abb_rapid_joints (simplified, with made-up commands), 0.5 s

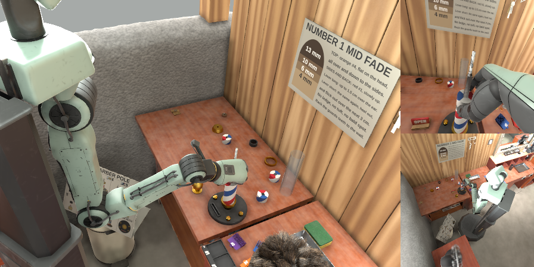R joints 51 -6 129 19 -71 15, 463 -293 966, 49 13 -86, 55 -82 19, 26, tips 21 25 149, 20 85 150, 8 54 76, -13 52 67. Torso joints 673. Base. Camera -323 -575 1836, 68 37 -64, 51 -86 5
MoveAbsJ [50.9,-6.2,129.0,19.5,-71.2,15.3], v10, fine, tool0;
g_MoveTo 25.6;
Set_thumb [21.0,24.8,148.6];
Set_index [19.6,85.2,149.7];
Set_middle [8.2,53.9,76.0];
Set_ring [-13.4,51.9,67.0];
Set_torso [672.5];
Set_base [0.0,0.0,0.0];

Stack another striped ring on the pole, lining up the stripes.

MoveAbsJ [50.7,-7.5,126.9,19.7,-67.8,14.3], v40, fine, tool0;
g_MoveTo 10.2;
Set_thumb [21.0,30.1,147.6];
Set_index [20.6,80.3,148.7];
Set_middle [8.2,54.0,76.0];
Set_ring [-13.5,51.9,66.9];
Set_base [0.1,0.0,0.0];
